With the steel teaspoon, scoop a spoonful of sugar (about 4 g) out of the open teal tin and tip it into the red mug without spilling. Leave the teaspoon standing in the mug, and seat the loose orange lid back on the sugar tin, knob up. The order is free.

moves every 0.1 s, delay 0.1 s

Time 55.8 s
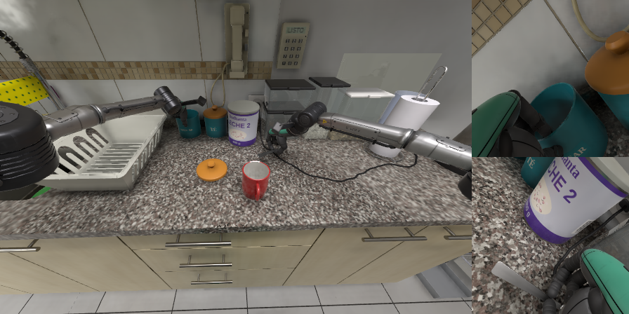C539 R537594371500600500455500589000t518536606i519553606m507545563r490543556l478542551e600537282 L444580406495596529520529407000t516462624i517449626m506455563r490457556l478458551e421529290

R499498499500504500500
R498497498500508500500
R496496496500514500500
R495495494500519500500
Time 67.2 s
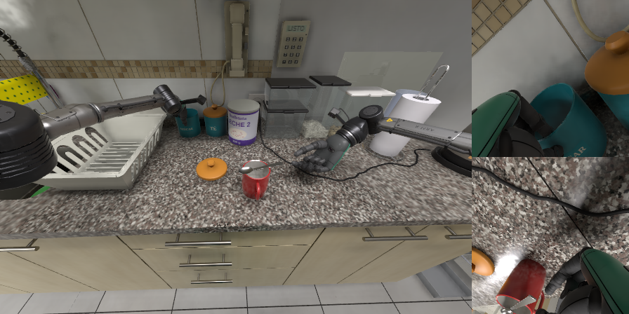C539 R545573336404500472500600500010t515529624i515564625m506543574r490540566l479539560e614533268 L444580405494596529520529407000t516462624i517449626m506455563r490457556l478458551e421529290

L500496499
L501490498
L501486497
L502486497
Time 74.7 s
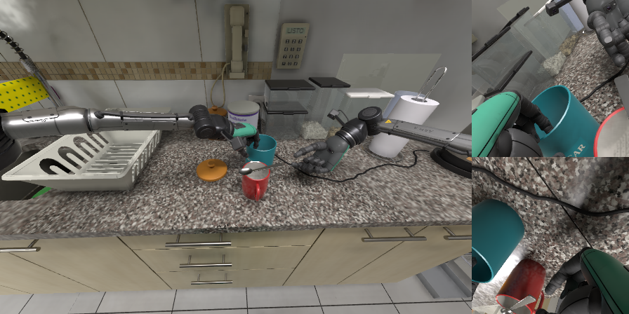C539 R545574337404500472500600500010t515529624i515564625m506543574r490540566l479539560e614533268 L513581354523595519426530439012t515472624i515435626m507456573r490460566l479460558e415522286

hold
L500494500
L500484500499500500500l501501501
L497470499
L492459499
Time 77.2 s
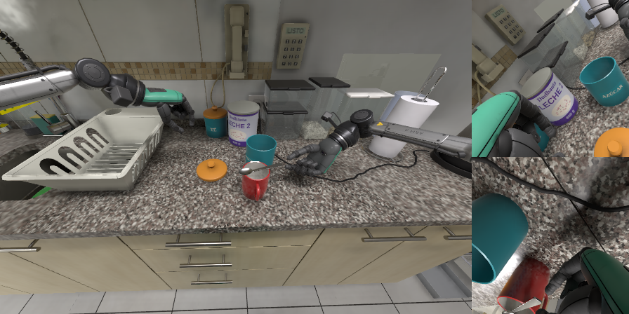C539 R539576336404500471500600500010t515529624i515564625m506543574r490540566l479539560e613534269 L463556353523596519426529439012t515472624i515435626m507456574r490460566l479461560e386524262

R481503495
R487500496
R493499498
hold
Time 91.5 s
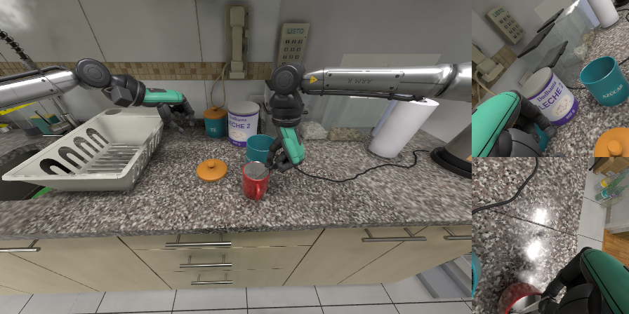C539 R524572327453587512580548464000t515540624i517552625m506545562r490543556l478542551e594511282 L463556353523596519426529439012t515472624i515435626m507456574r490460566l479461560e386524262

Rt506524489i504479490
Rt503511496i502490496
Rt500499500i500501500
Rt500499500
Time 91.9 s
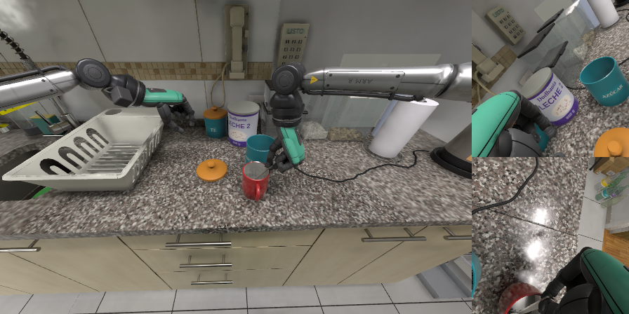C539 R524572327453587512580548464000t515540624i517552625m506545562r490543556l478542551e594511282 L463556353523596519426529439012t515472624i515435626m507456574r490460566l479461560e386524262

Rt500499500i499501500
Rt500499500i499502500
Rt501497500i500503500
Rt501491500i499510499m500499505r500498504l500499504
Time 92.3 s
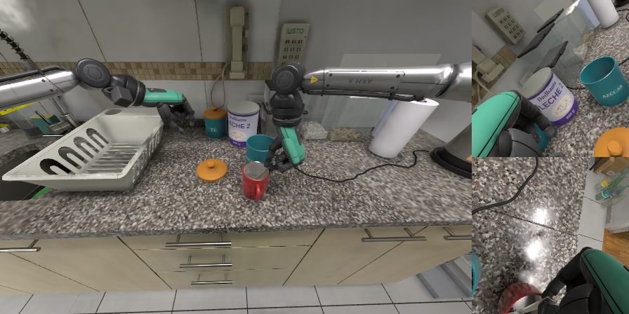C539 R524572327453587512580548464000t515538624i516554626m506545562r490543556l478542551e594511282 L463556353523596519426529439012t515472624i515435626m507456574r490460566l479461560e386524262

Rt500493500i499509500m500500505r500499503l500499503
Ri499506500m500500505r500498506l501498506
Rm500500503r500499504l500499503
Rm500498505r500500504l500500503
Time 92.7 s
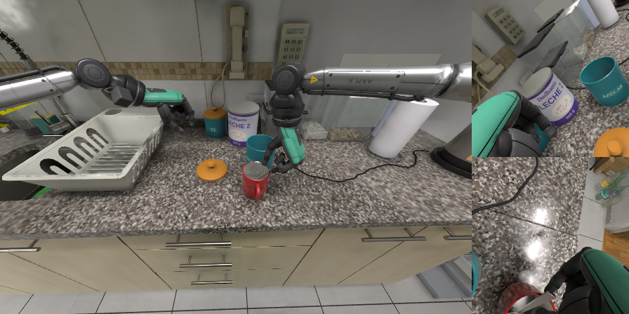C539 R524572327453587512580548464009t515530624i515564625m507545568r490541561l478540556e594511282 L463556353523596519426529439012t515472624i515435626m507456574r490460566l479461560e386524262

Rr500500502l500500502
Rm500499504r500500502l501499502
Rr500500502l501500501
Rr500500502l501500501
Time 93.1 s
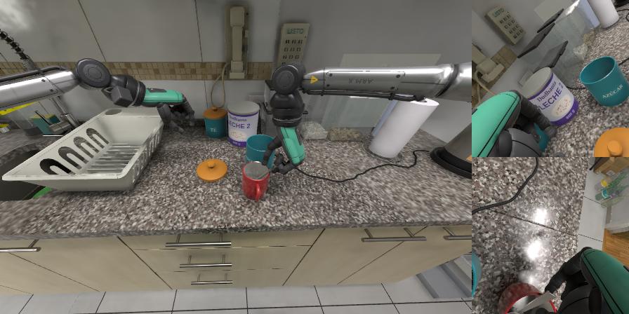C539 R524572327453587512580548464008t515530624i515564625m507543573r490541564l478539559e594511282 L463556353523596519426529439012t515472624i515435626m507456574r490460566l479461560e386524262

Rm500501501
R501498499r500499501
R505492498
R510485497t500497500i500503500
R513480497t500494500i500506500
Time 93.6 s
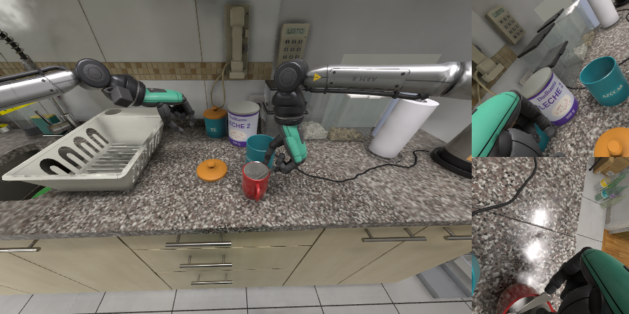C539 R525570326453587512580548464009t515530624i515564625m507544574r490540566l479539559e595511281 L463556353523596519426529439012t515472624i515435626m507456574r490460566l479461560e386524262

R514477496500500499500
R516470496e508488488
R517464495
R515468496
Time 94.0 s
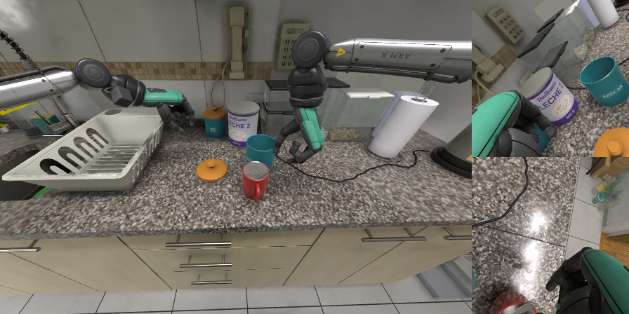C539 R532559325453588512580548464017t515524624i515570625m507544574r490540566l479539559e598508277 L463556353523596519426529439012t515472624i515435626m507456574r490460566l479461560e386524262

R511477497
R506488499
hold
hold
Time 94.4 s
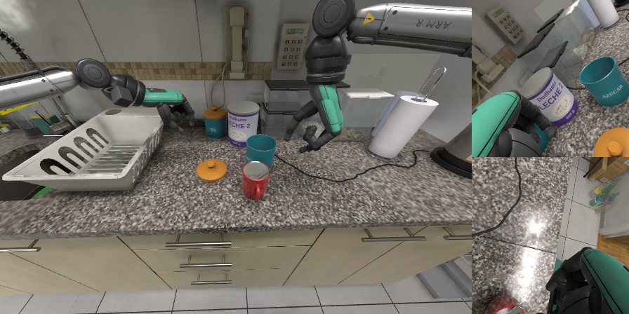C539 R536551324453588512580548464018t515524624i515570625m507544574r490540566l479539559e601505274 L463556353523596519426529439012t515472624i515435626m507456574r490460566l479461560e386524262

hold
hold
hold
hold
hold
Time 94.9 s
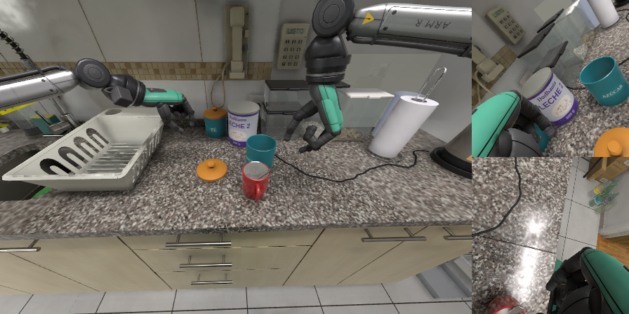C539 R535551324453588512580548464018t515524624i515570625m507544574r490540566l479539559e601505274 L463556353523596519426529439012t515472624i515435626m507456574r490460566l479461560e386524262

hold
L511498501500499500500t500503500i500497500
L524496501500498500500
L539494502500497501500
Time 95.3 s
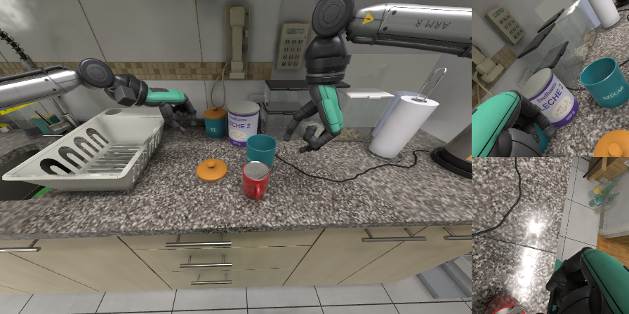C539 R535551324453588512580548464018t515524624i515570625m507544574r490540566l479539559e601505274 L466555353523596519427529439014t515473624i515433626m507456574r490460566l479461560e386523263

L549495502500496501500
L557498502500496500500e528481524
L559503503501496500500e534480526
L559509503501496500500e536484525
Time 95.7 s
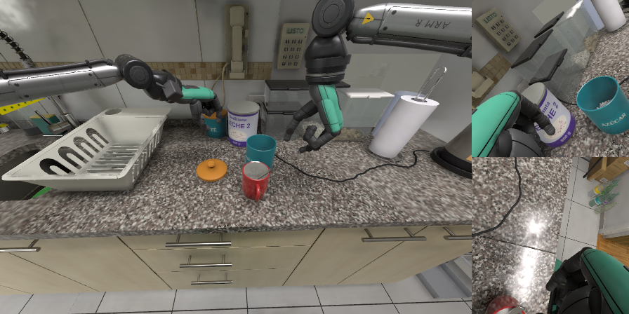C539 R535551324453588512580548464018t515524624i515570625m507544574r490540566l479539559e601505274 L486554354521596519430528435016t515475624i515432626m507456574r490460566l479461560e395518271

L557515503501496499500e538488524
L549521502501496499500
L539523502501497500500
L522523501500498500500
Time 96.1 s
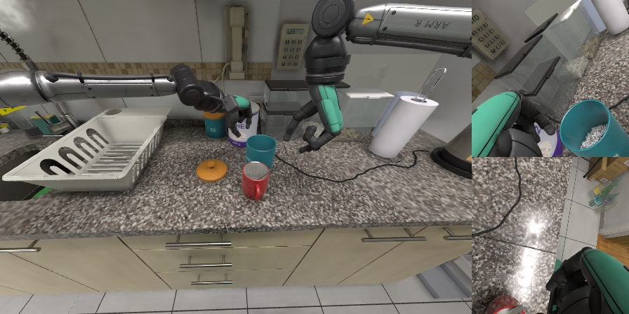C539 R535551324453588512580548464018t515524624i515570625m507544574r490540566l479539559e601505274 L508561355520596521433529431016t515475624i515432626m507456574r490460566l479461560e410513281

L508519501
L499512500
hold
hold
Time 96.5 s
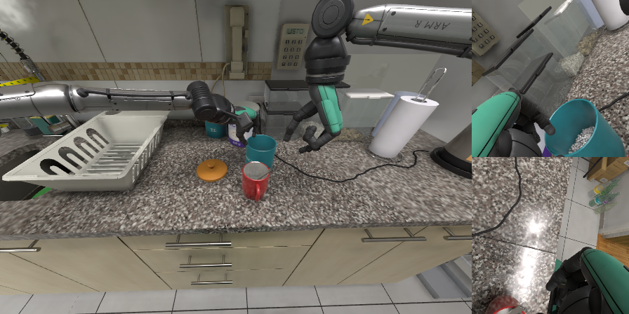C539 R535551324453588512580548464018t515524624i515570625m507544574r490540566l479539559e601506274 L512568356520596521434529430016t515475624i515432626m507456574r490460566l479461560e415515285

hold
hold
hold
hold
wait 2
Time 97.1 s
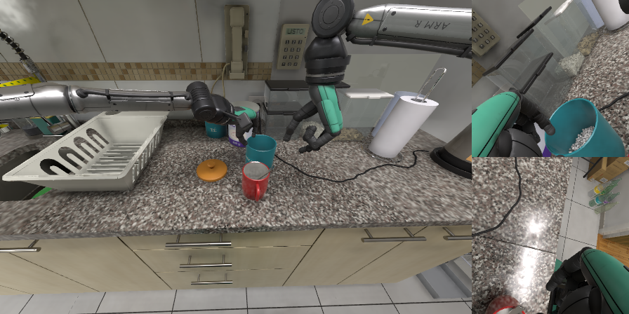C539 R535551324453588512580548464018t515524624i515570625m507544574r490540566l479539559e601506274 L512568356520596521434529430016t515475624i515432626m507456574r490460566l479461560e415515285

hold
hold
L501508500
L501517499e503505503
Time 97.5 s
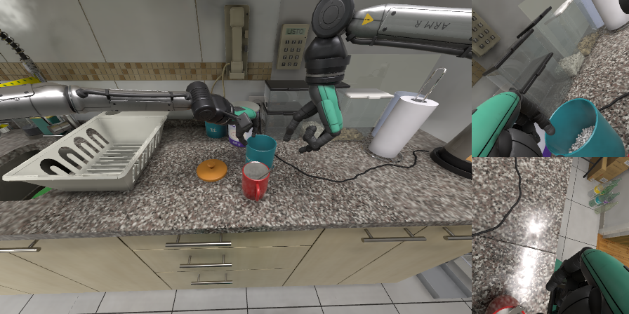C539 R535551324453588512580548464018t515524624i515570625m507544574r490540566l479539559e601506274 L511568356520596521434529430016t515475624i515432626m507456574r490460566l479461560e415515285

L501524499e500508502
L500523500e501510503
L500521500e501510503
L500515500
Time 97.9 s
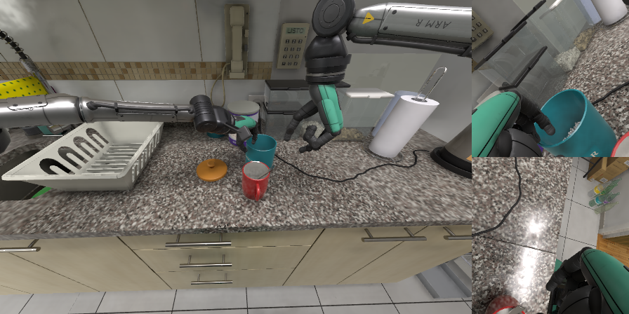C539 R535551324453588512580548464018t515524624i515570625m507544574r490540566l479539559e601505274 L512576355520596521434529430016t515475624i515432626m507456574r490460566l479461560e415518286

L500509499
hold
hold
hold
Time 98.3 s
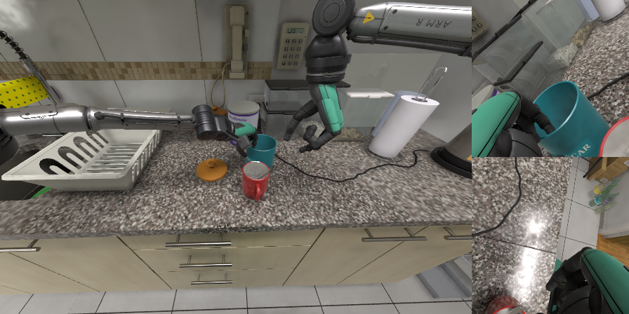C539 R535550324453588512580548464018t515524624i515570625m507544574r490540566l479539559e601505274 L512580355520596521434529430016t515475624i515432626m507456574r490460566l479461560e415520286

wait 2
L500500500
Lt500495500i500506500
hold
Li500506499
Lt500496500i501506500
Li501505500
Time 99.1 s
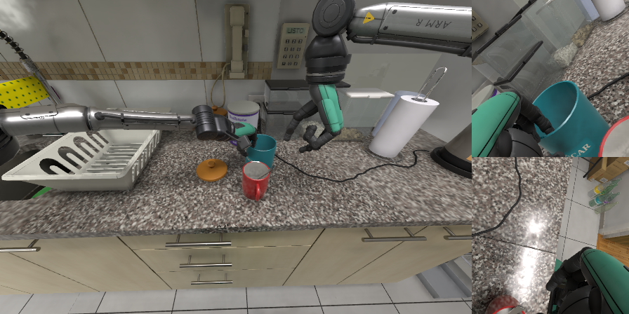C539 R535550324453588512580548464018t515524624i515570625m507544574r490540566l479539559e601505274 L512580355520596521434529430009t515470624i515438625m507456574r490460566l479461560e415520286

Lt500497500i500505500
Lt500496500i500506500
Lt500496500
Lt500496500i501505499
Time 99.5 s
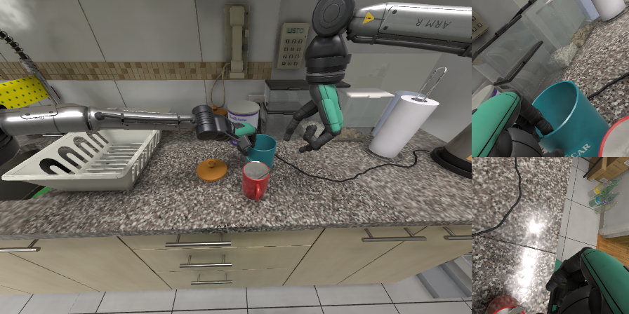C539 R535550324453588512580548464018t515524624i515570625m507544574r490540566l479539559e601505274 L512580355520596521434529430000t515466624i516445626m507456574r490460566l479461560e415520286

Lt500496500i500503499
Lt500496500i500501500
Lt500497499i501504499
Lt501488495i502514494m500500498r500500498l500499498
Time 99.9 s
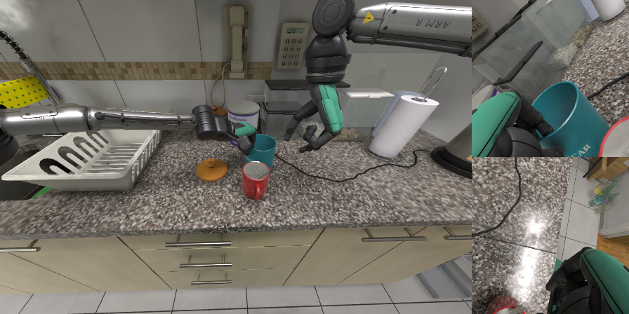C539 R535550324453588512580548464018t515524624i515570625m507544574r490540566l479539559e601505274 L512580355520596521434529430000t515463625i516447626m507456574r490460566l479461560e415520286

Lt502480491i504523489m500500497r500500497l500500497
Lt503477490i505524488m500500497r500500497l501500497
Lt503477490m500500497r500500497l501500498
Lm500500497r500500497l501499498
Lm500500497r500500497l500500498
Lm500500497r500500497l500500498
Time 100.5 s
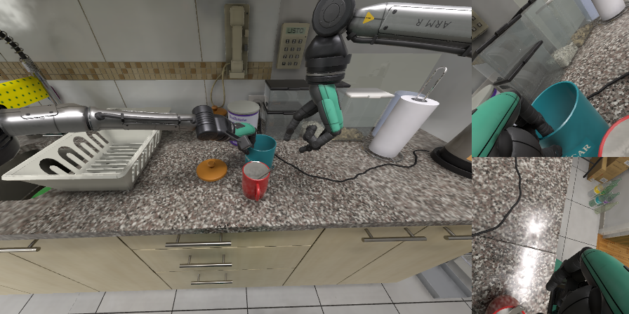C539 R535550324453588512580548464018t515524624i515570625m507544574r490540566l479539559e601505274 L512581355520596521434529430000t515461623i517449625m507456569r490460562l479460555e415520286

hold
L500497500m500500497r500499497l500499498
L500487500
L498477500501499500500
L493470500501497499500m500499498r499499498l500499499
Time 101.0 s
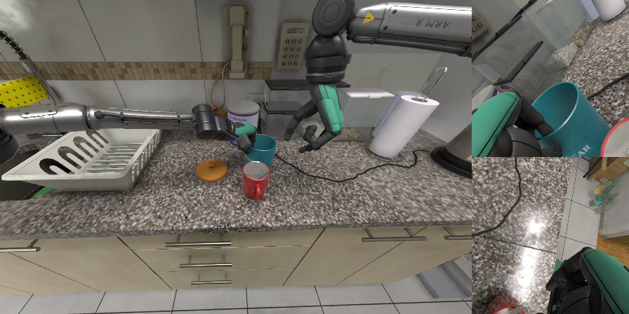C539 R535551324453588512580548464018t515524624i515570625m507544574r490540566l479539559e601505274 L512579355520596521434529430000t515461623i517449625m507456565r490459558l479460552e415520286

Re500500500 L485471502500494499500e490486491
L472481506500489499500e487489490
L460492509500484500500t505478490r500498499l500499499
L455498510500481500500
